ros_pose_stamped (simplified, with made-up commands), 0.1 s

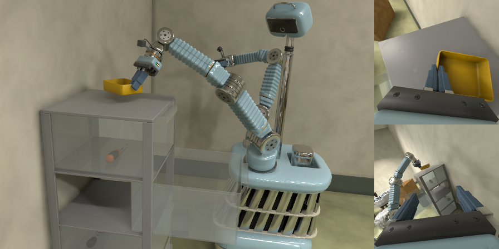R 364 -308 944, 50 86 -7, 84 -50 -19, 94. L 579 503 946, 39 54 -75, 81 -59 0, 6. Camera 198 1678 1175, 14 -95 -29, -99 -16 4
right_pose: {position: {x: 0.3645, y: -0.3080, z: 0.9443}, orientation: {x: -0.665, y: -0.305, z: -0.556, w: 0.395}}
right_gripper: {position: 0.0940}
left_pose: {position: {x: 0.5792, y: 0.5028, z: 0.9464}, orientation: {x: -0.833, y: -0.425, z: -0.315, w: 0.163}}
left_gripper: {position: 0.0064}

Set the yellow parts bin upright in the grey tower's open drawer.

right_pose: {position: {x: 0.3647, y: -0.3081, z: 0.9440}, orientation: {x: -0.665, y: -0.305, z: -0.556, w: 0.395}}
left_pose: {position: {x: 0.5730, y: 0.4949, z: 0.9516}, orientation: {x: -0.833, y: -0.425, z: -0.315, w: 0.162}}
left_gripper: {position: 0.0003}
